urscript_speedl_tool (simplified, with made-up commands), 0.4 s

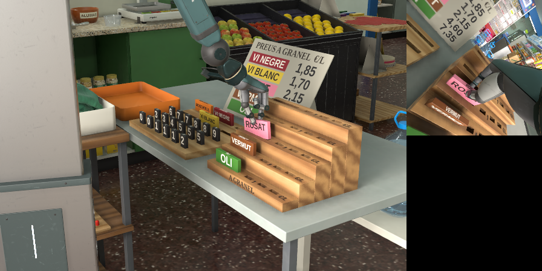R 145 476 1525, 12 99 -10, 87 -6 49, 1, tips 15 34 124, 16 56 126, 7 45 64. Base. Camera 1398, 0 33 95, 100 1 0

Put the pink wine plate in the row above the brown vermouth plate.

speedl(in_tool([-0.012, 0.001, 0.013, -0.02, -0.02, 0.00]), a=5)
rq_move(255)
set_thumb([0.000, 0.000, 0.000])
set_index([0.000, 0.000, 0.000])
set_middle([0.000, 0.000, 0.000])
set_base([0.000, 0.000, 0.000])
